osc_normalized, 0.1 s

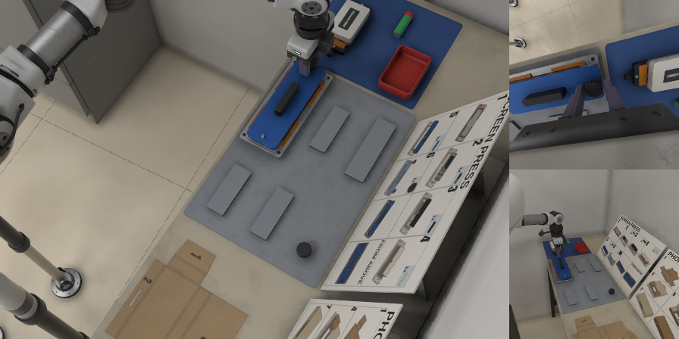R 875 -96 53, 0 0 -100, 93 37 0, 36. Base. Camera 346 -746 1278, 21 38 -90, 81 -59 -6

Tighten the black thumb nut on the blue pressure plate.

[0.000, 0.000, 0.002, -0.002, -0.007, 0.000, 0.63, 0.000, 0.000, 0.000]
